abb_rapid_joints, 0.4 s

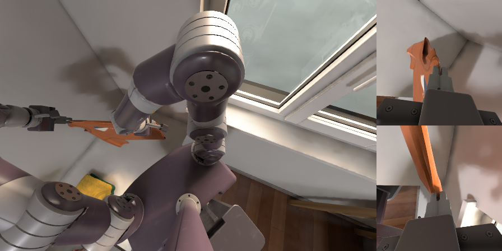R joints -48 11 -16 146 143 -45 -154, 300 -64 386, 32 -28 -90, 70 -58 43, 4. L joints 14 22 16 85 29 45 18, 552 236 386, 32 -27 -91, 70 -58 42, 4. Torso joints 838. Base. Camera -7 -36 893, 35 -27 -90, -61 -79 0
T_ROB_R: MoveAbsJ [-48.3,11.1,-15.6,145.6,142.8,-45.1,-153.9], vmax, fine, tool0;
T_ROB_R: g_MoveTo 4.0;
T_ROB_L: MoveAbsJ [14.2,22.4,15.9,85.1,28.6,44.9,17.7], vmax, fine, tool0;
T_ROB_L: g_MoveTo 3.9;
Set_torso [837.6];
Set_base [0.0,0.0,0.0];

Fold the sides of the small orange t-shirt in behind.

T_ROB_R: g_MoveTo 0.0;
T_ROB_L: MoveAbsJ [14.2,22.5,15.9,85.1,28.6,44.8,17.8], vmax, fine, tool0;
T_ROB_L: g_MoveTo 5.2;
Set_base [-17.1,-47.8,13.5];
